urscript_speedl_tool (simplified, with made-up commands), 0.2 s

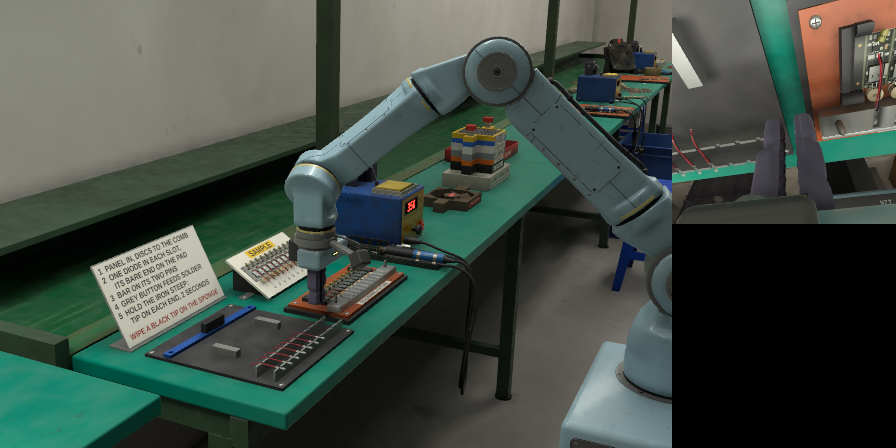R -28 502 1300, 0 100 0, 45 0 89, 8. Base. Camera 546, 0 28 96, 100 -1 0

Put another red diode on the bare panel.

speedl(in_tool([-0.048, -0.212, 0.001, 0.00, 0.00, 0.00]), a=5)
rq_move(223)
set_base([0.000, 0.000, 0.00])
